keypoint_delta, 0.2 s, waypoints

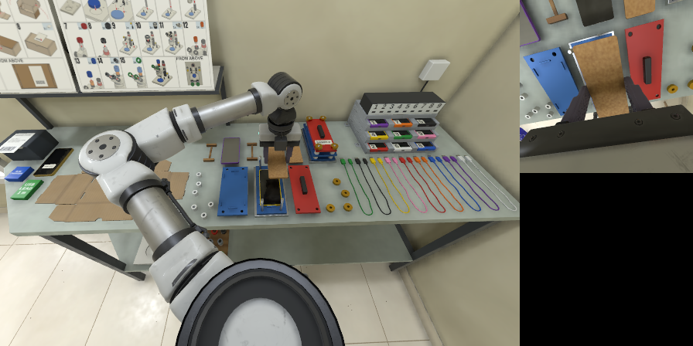R 54 442 430, 0 100 1, 100 0 3, 57. Base. Head 0 50. Camera 576, 0 77 64, 100 0 0

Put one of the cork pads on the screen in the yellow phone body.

R491542481509500499493499498 E501500
